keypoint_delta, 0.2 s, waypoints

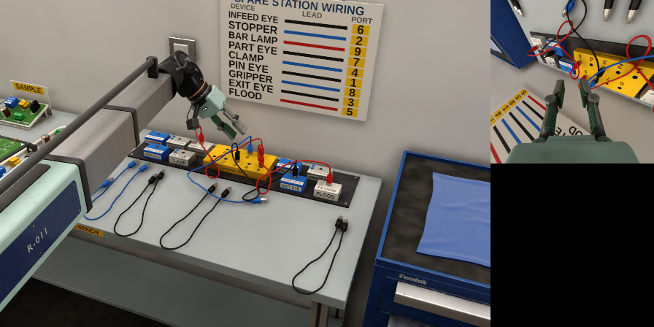R -17 600 1162, 65 76 6, -72 58 39, 28. Base. Camera 753, 1 52 86, 100 -1 0

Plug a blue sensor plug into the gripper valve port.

R491508466514480517516492473
